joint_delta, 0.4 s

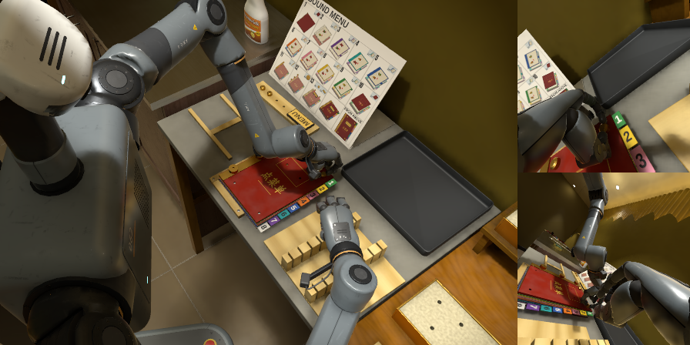R joints 38 31 -66 80 -36 31 76, 479 135 154, 5 64 -77, 5 77 64, 12, tips 17 32 123, 25 61 125, 6 61 124, -14 61 121. L joints 66 72 -119 102 11 -43 130, 536 342 33, 2 -1 -100, -89 -45 -2, 5, tips 15 -30 106, 25 -59 108, 6 -45 63, -14 -43 56. Torso joints 801. Base. Camera 261 -396 1042, 8 61 -79, 99 -14 -1

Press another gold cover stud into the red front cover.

R501502500503500499502499t500500500i500501500m500499500r500499500 L525507479519510496497495t504487496i499512493m500500500r500500501 T499 B500500499
